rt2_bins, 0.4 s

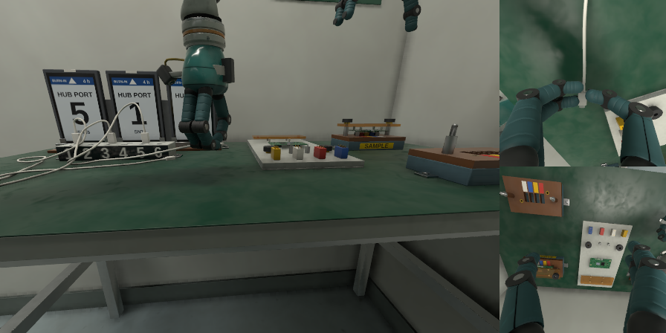R 506 -339 272, 0 0 -100, 0 100 0, 126, tips 0 -75 146, 12 74 147, -12 74 147. L 503 -36 50, 6 -3 -100, 86 -51 6, 5, tips 0 12 129, 12 -7 130, -12 -12 131. Base. Camera 180 -22 103, 94 -23 -26, -24 -97 0

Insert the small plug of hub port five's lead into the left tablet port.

0 128 128 128 128 128 128 0 128 128 128 128 128 128 128 128 128 155 169 186 134 42 109 255 128 128 128 128 128 128 128 128 128 128 128 128
